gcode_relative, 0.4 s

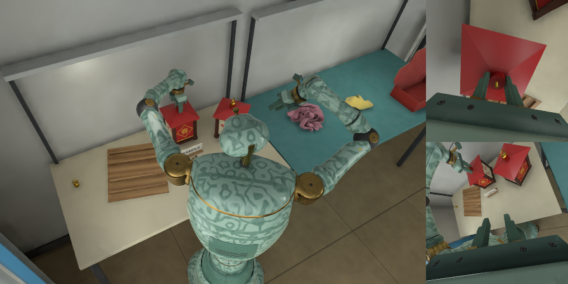R 400 -99 471, 17 58 -80, 48 -76 -45, 30. L 575 372 215, -1 1 -100, -80 -60 0, 31. Base. Camera -649 29 1445, 64 8 -77, 16 -99 3

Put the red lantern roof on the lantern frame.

T2 G91 G1 X0.3 Y0.0 Z1.9 A0.1 B-0.2 C0.0 S48.4
